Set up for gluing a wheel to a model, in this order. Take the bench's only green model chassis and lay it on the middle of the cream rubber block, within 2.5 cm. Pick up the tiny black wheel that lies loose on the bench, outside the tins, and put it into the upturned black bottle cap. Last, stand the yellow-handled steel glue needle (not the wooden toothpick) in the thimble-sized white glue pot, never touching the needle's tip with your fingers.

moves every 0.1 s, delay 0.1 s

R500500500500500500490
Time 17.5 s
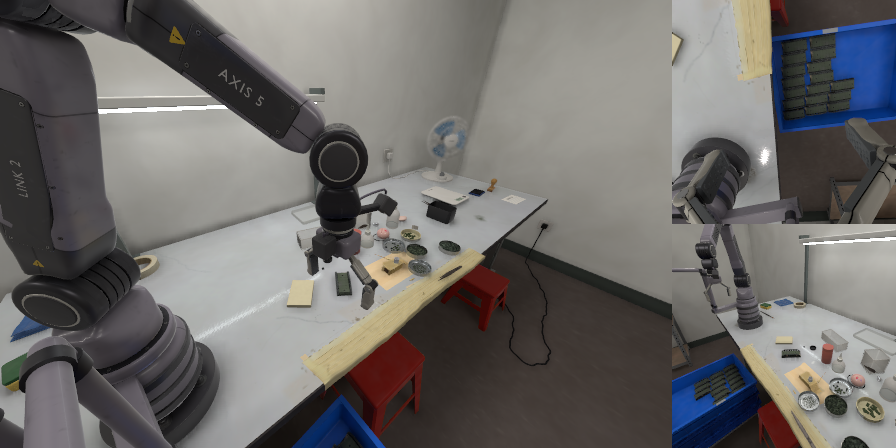C530 R501567314501600500576499435092

R500503505500499500500
R500508512500497500500
R501516522500493500500
R502522531500490500500
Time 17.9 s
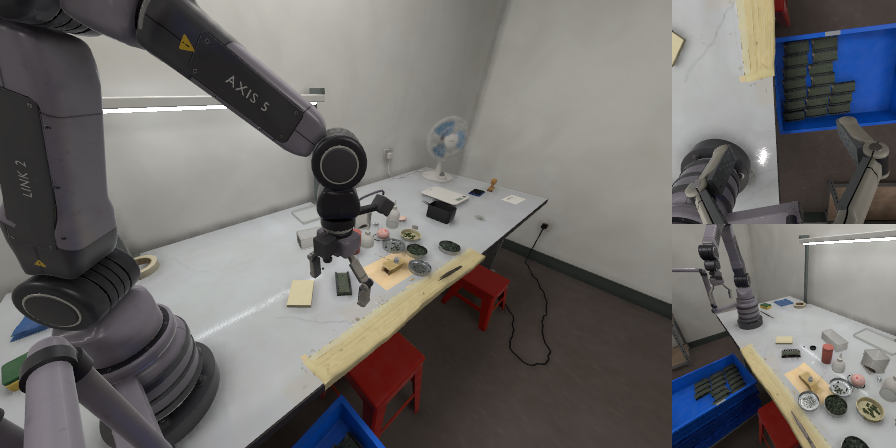C530 R501569317501600500578499437082

R501527538500489500500
R501530543500488500500
R502531545500487500500
R502532545500487500500
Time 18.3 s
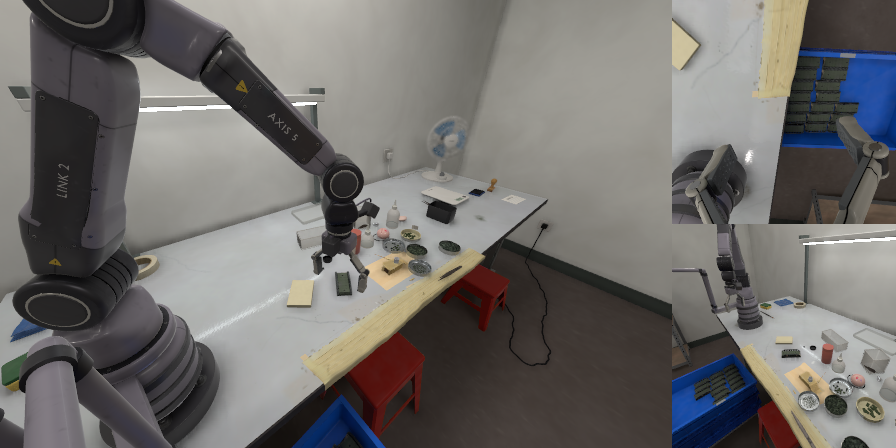C530 R502581334501600500588499452082

R502532545501488500500
R502532546501489500500
R502531546500489500500
R502531545500489500500
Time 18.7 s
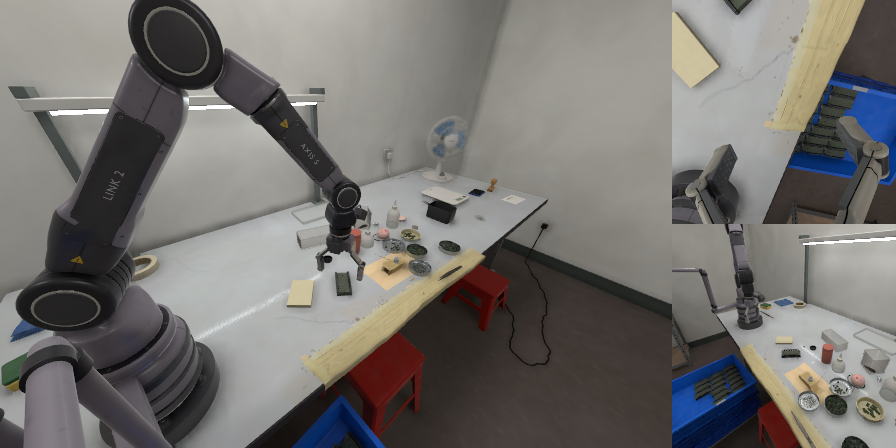C530 R503595353501600500595499468082

R502532545500490500500
R501532545500490500500
R501532545501490500500
R502532545501491500500
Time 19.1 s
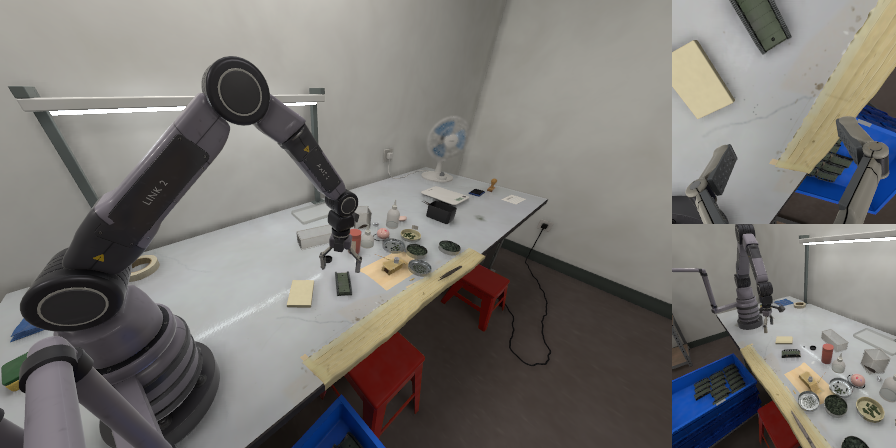C530 R504610375500600500599500484082

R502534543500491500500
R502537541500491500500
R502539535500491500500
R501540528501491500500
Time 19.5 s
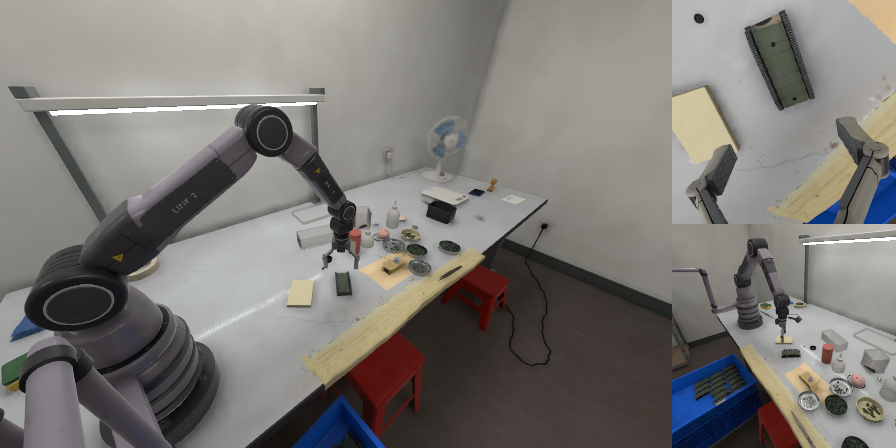C530 R505624391500600499600500496082

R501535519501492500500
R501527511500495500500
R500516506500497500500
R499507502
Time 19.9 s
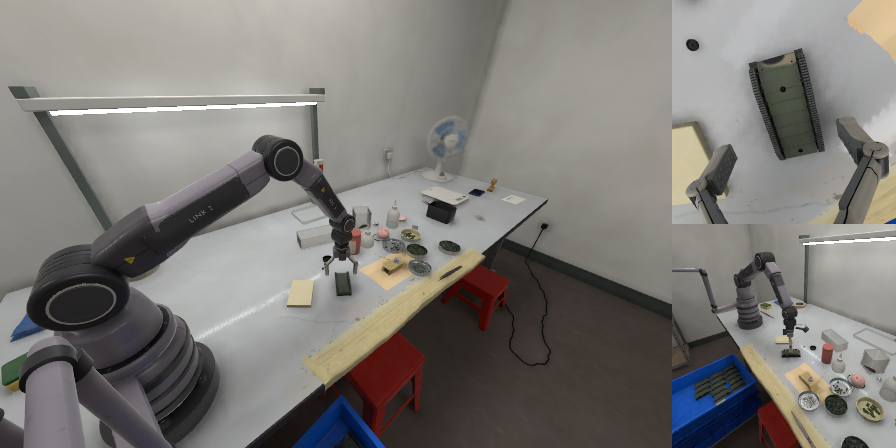C530 R505637398500600499600500506082

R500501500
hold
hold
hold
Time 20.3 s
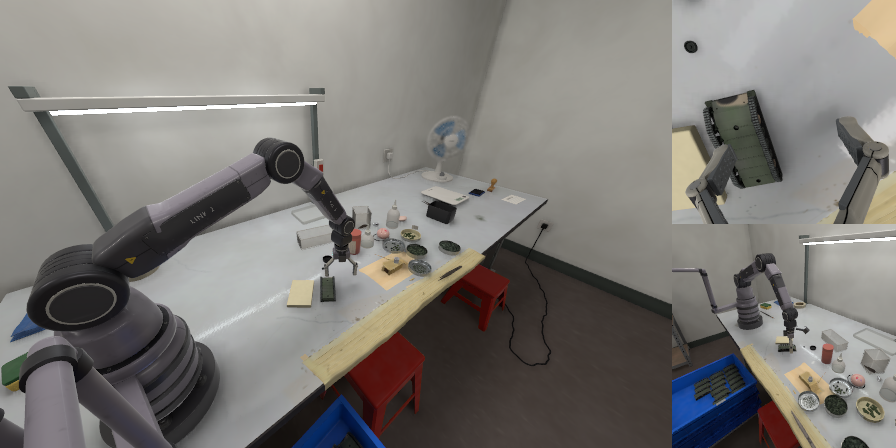C530 R505638398500600500600500506082

hold
R492500496
R483500492
R474500488
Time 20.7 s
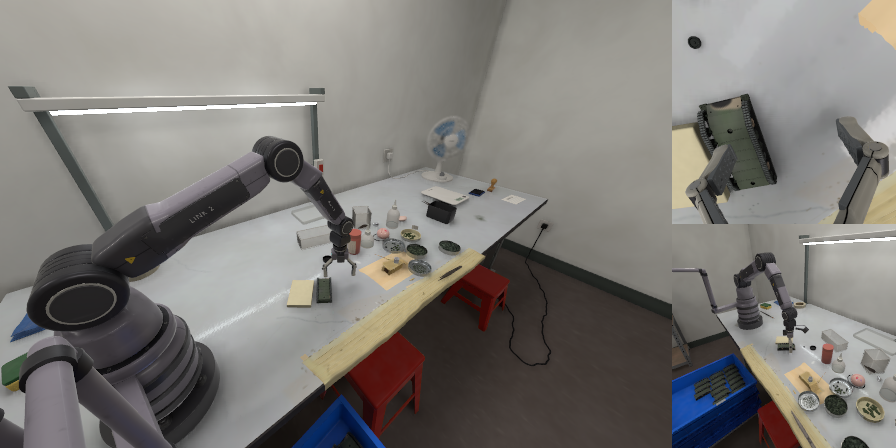C530 R503638397500600500600500506082

R469500485
R472499486
R479499489500499500500
R488500494
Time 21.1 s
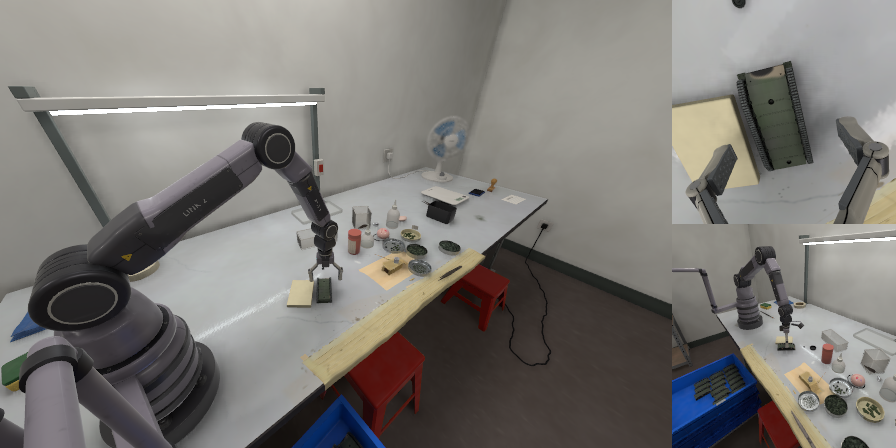C530 R491638392500600500600500506082

hold
hold
hold
R502505500500501500486
R504510499
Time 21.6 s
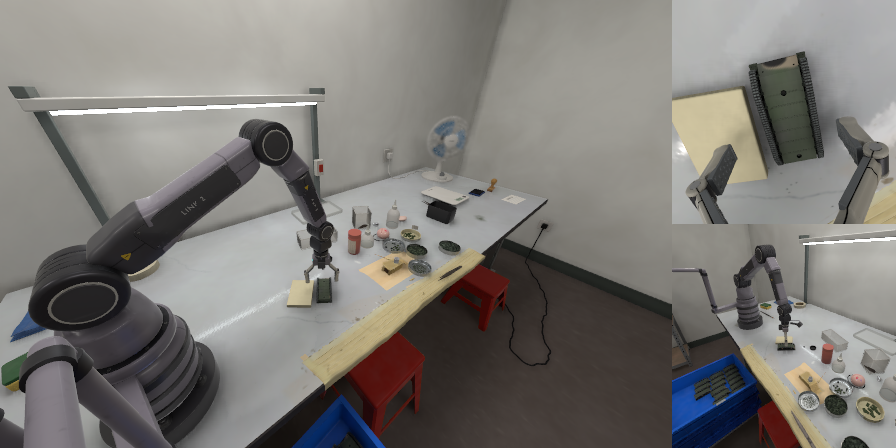C530 R489638391500600500600500507082

R504513499
R502512500
R500508500
hold
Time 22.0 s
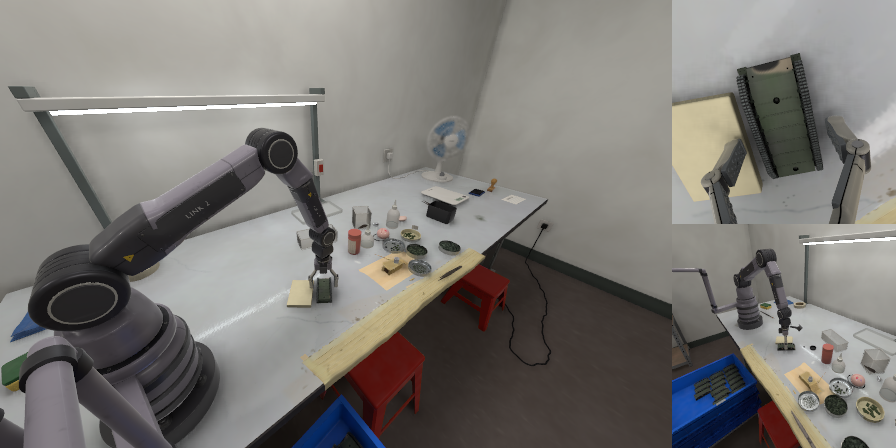C530 R491643390500600500600500506068

hold
R500500500500500500476
hold
hold
hold
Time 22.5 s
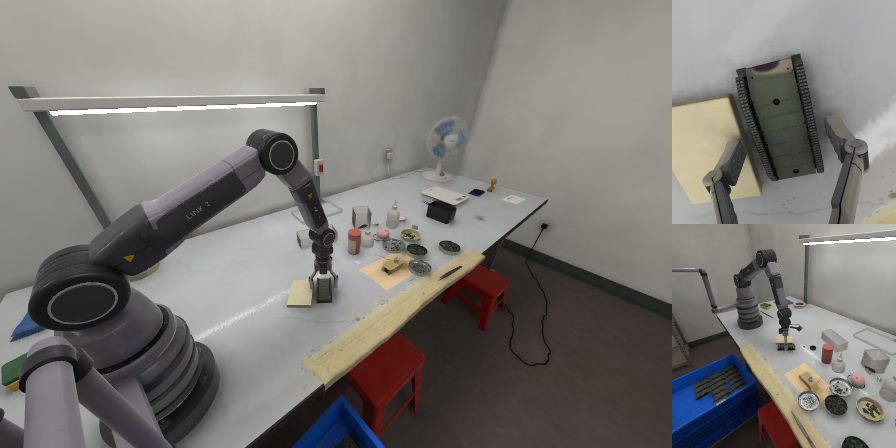C530 R491643390500600500600500506060

hold
hold
R500498500
R500491500500500500493
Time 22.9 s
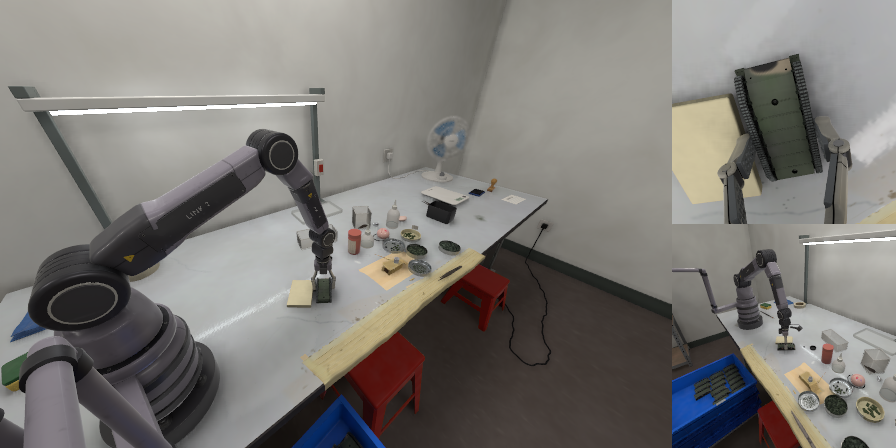C530 R491643390500600500600500506050

R498484500500500500504
R489480498500501500500
R477481495500503500500
R468488493500504500500
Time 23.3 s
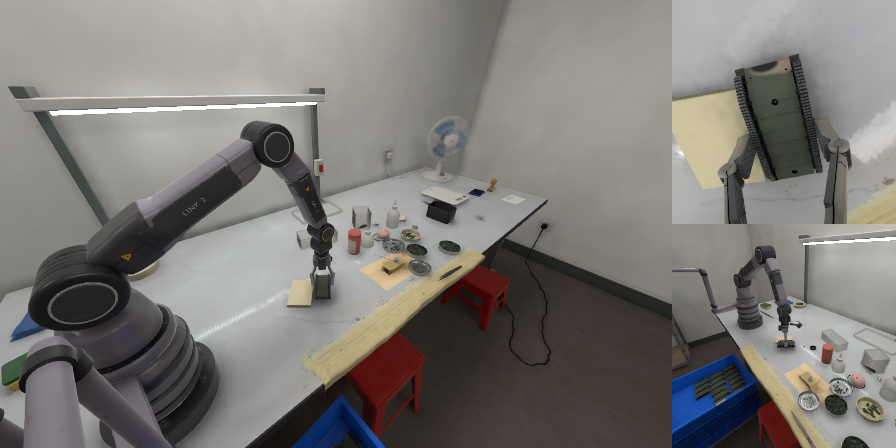C530 R489638390500600500600500506050

R464495492500505500500
R469499493500504500500
R477500495500502501500
R488500498
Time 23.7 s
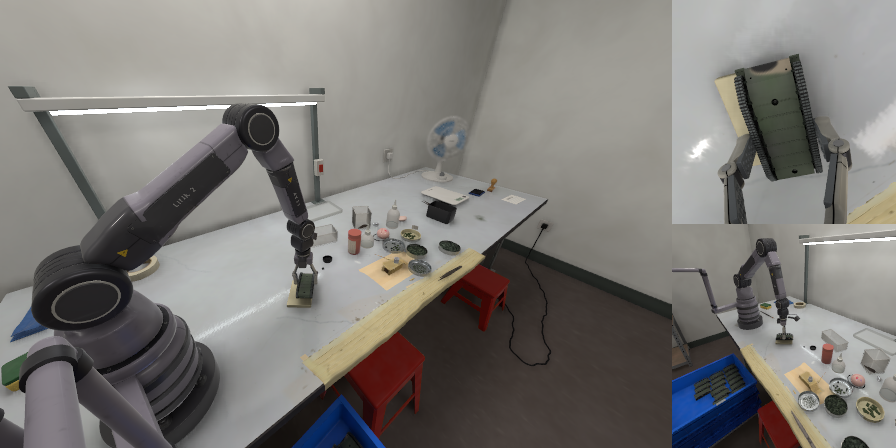C530 R475634387500600500600500499050

hold
hold
hold
R500505500
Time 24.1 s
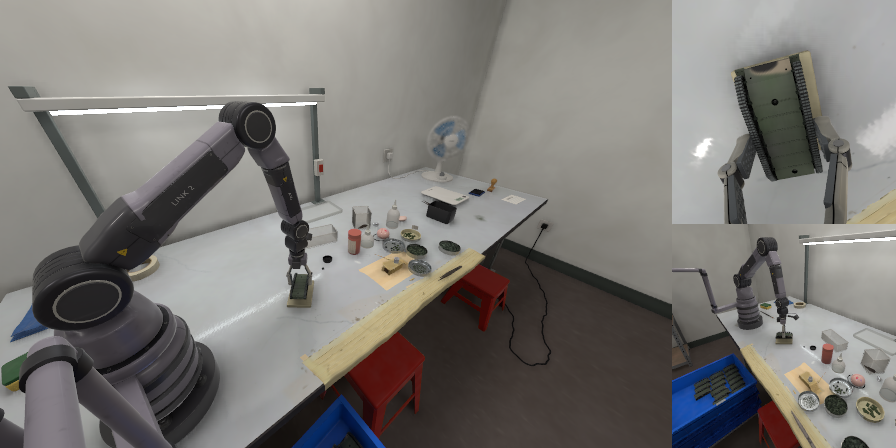C530 R472634387500600500600500499050

R500511500
R500514500
R501512500
R501507500
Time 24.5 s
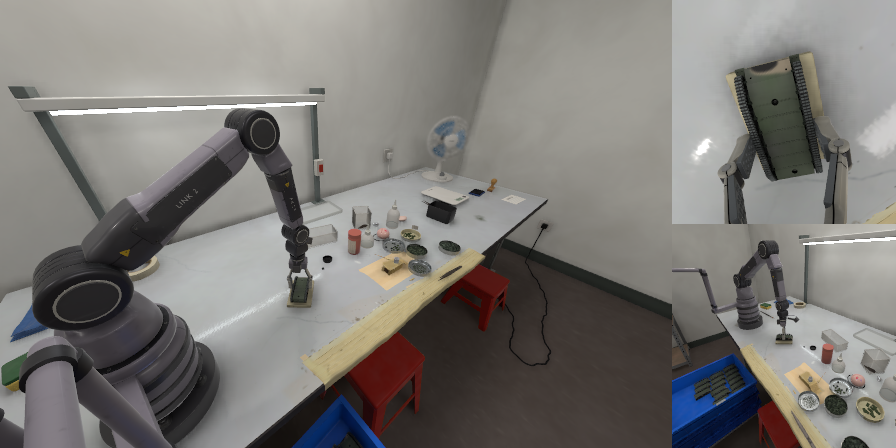C530 R472639387499600500600501499050

R500503500500501499518
hold
hold
hold
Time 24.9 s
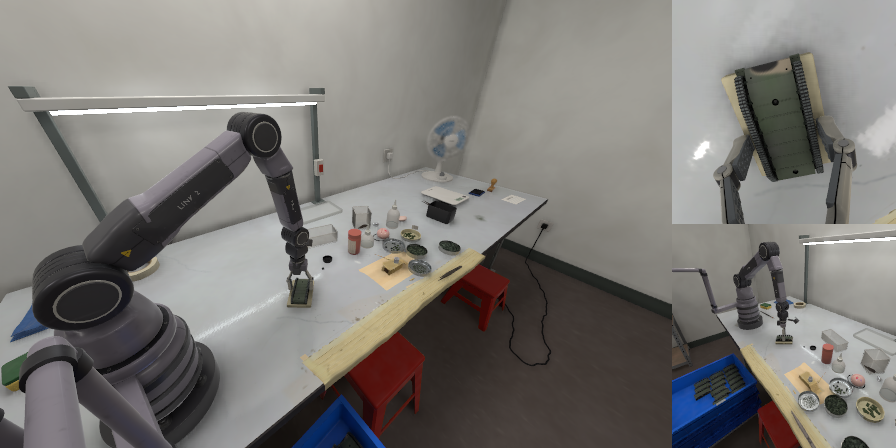C530 R472640387500600500600500498058

hold
hold
R500498500
R500492500
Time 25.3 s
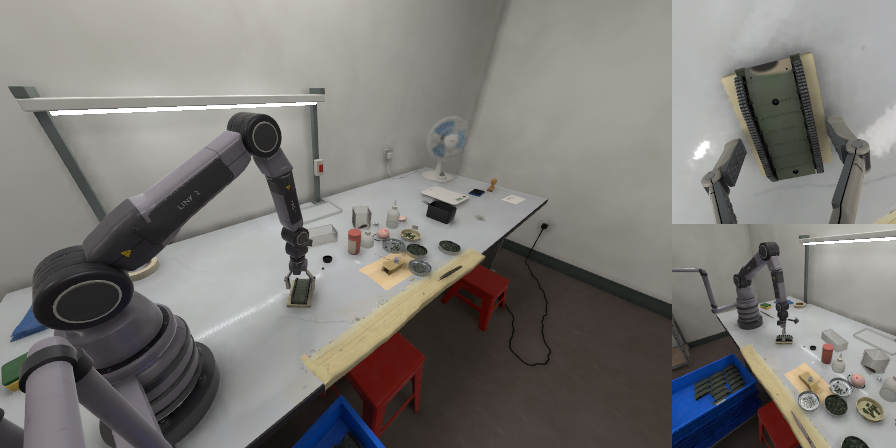C530 R472640387500600500600500498068

R501485502
R506483510500505500500
R510486519500511500460
R513493525500515500460
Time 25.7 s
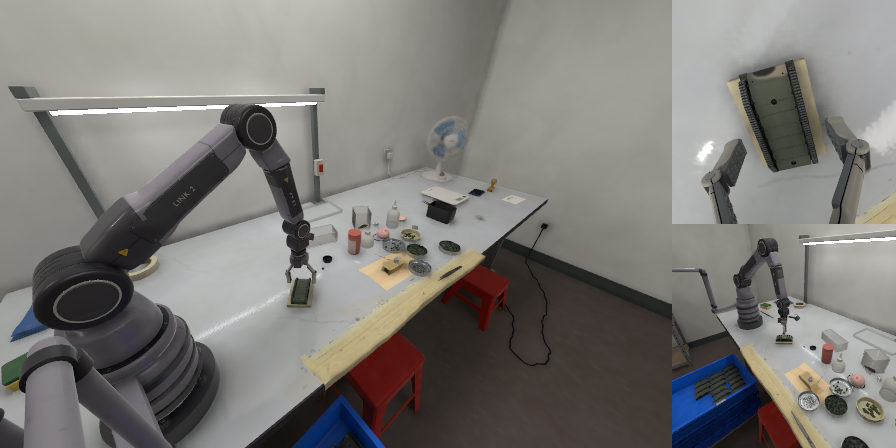C530 R474634390500600500600500493068

R514499527500516500460
R514502528500517500500
R514503528500518500500
R515505528500518500500
